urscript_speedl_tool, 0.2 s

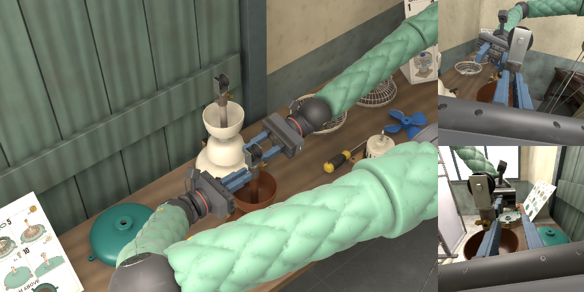R 17 1139 1112, -80 4 -60, -60 -19 78, 36. L -5 1140 1044, 80 2 60, 60 0 -80, 9. Camera 1440, -4 70 71, 100 6 0

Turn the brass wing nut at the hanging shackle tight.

speedl(in_tool([-0.051, -0.077, 0.002, 0.00, 0.00, 0.00]), a=5) # right
rq_move(172) # right
speedl(in_tool([0.000, 0.000, 0.001, 0.00, 0.00, 0.00]), a=5) # left
rq_move(255) # left
